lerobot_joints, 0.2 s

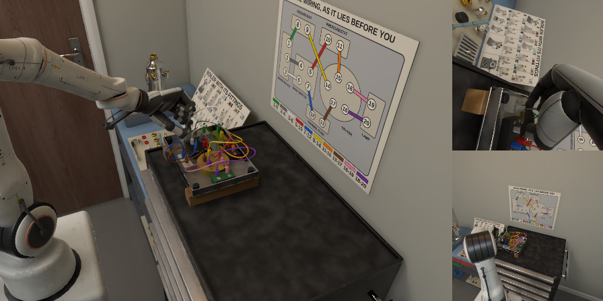R joints -44 -2 131 -100 32 44, 541 267 86, 59 -42 -69, 58 81 0, 0, tips 21 56 153, 26 78 156, 9 62 100, -14 58 89, -30 56 81. Torso joints 527. Base. Camera 238 -651 740, 34 72 -60, 91 -42 0
{"j1.pos": -44.4, "j2.pos": -2.1, "j3.pos": 131.3, "j4.pos": -100.0, "j5.pos": 32.2, "j6.pos": 43.7, "grip.pos": 0, "thumb_x.pos": 21.3, "thumb_y.pos": 55.9, "thumb_z.pos": 153.1, "index_x.pos": 26.3, "index_y.pos": 78.4, "index_z.pos": 155.7, "middle_x.pos": 8.8, "middle_y.pos": 61.5, "middle_z.pos": 100.4, "ring_x.pos": -13.9, "ring_y.pos": 57.8, "ring_z.pos": 89.2, "little_x.pos": -30.4, "little_y.pos": 55.9, "little_z.pos": 80.9, "t1.pos": 527.2, "forward.pos": 0.0, "left.pos": 0.0, "turn_left.pos": 0.0}

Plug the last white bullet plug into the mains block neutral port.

{"j1.pos": -44.4, "j2.pos": -1.8, "j3.pos": 131.7, "j4.pos": -101.3, "j5.pos": 32.4, "j6.pos": 44.8, "grip.pos": 3, "thumb_x.pos": 25.3, "thumb_y.pos": 47.9, "thumb_z.pos": 155.1, "index_x.pos": 25.3, "index_y.pos": 85.4, "index_z.pos": 156.7, "middle_x.pos": 8.8, "middle_y.pos": 61.5, "middle_z.pos": 103.4, "ring_x.pos": -13.9, "ring_y.pos": 57.8, "ring_z.pos": 92.2, "little_x.pos": -30.4, "little_y.pos": 55.9, "little_z.pos": 83.9, "t1.pos": 526.9, "forward.pos": 0.0, "left.pos": 0.0, "turn_left.pos": 0.0}
